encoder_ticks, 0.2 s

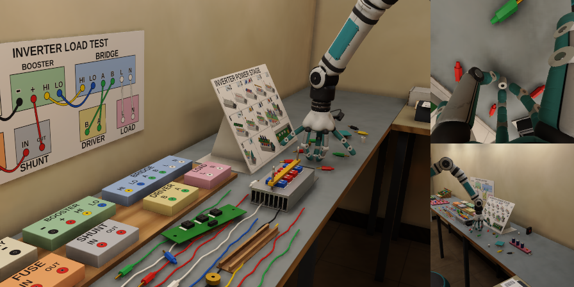R joints 26 53 96 0 32 -125, 554 -243 20, 0 0 -100, -15 99 0, 28, tips 0 -22 147, 113 -37 129, 13 17 146, -13 18 146, -112 -36 129. Torso joints 745. Base. Camera 168 1255 523, 43 -85 -30, -89 -46 5
2347,2646,3137,2049,2411,628,28,0,-22,147,113,-37,129,13,17,146,-13,18,146,-112,-36,129,745,0,0,2048

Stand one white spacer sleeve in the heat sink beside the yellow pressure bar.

2347,2645,3137,2049,2411,629,20,0,-17,147,113,-37,129,10,14,146,-10,15,146,-113,-36,129,745,0,0,2048
